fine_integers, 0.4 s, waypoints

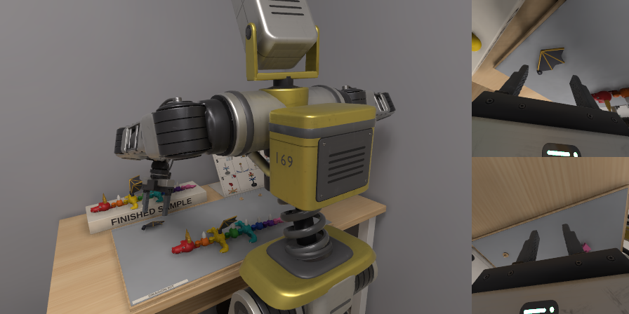R 341 -330 84, 0 1 -100, -99 11 0, 44. L 524 195 69, -23 30 -93, -79 -62 0, 78. Base. Camera -405 377 516, 83 -48 -27, -51 -86 -4
34065,-33030,8419,-20891,23401,90,4378,52442,19545,6858,-26351,12784,5109,7782,0,0,0

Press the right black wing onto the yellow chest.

34089,-33029,8380,-20909,23393,75,4378,52432,19620,2932,-26351,12784,5109,7782,4,-2,0
